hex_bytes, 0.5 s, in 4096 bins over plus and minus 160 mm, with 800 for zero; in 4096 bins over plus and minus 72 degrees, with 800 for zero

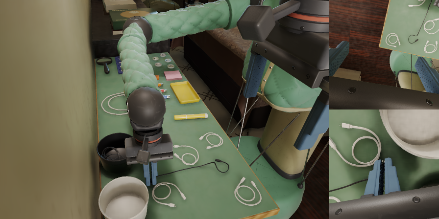R -29 496 365, 4 98 -20, -98 0 -18, 5. L 160 191 258, 0 100 0, -26 0 97, 110. Camera 514, 1 59 81, 100 -1 0

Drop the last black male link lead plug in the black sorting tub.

88356E3897E87DE885FFF801801800800800800000
